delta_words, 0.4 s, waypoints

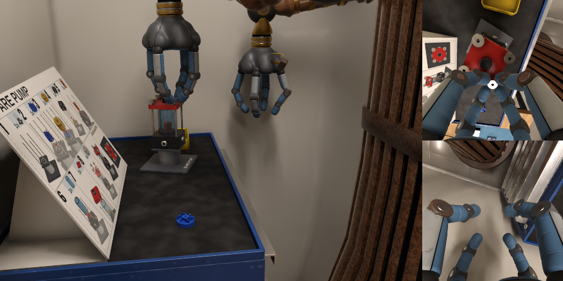R 141 279 1163, 0 100 0, -94 0 33, 66, tips 0 -43 179, 42 0 179, 0 42 179, -42 0 179. L -92 189 944, 0 100 0, 45 0 89, 18, tips 0 19 179, 19 0 178, 0 -19 180, -19 1 180. Base. Camera 382, -1 31 95, 100 2 0

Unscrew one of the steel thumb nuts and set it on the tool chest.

R right 0 open 1i501500501m500501501r499500501 L up 4 cw 49 open 10t500505499i504500500m500495499r494500499 B500500500
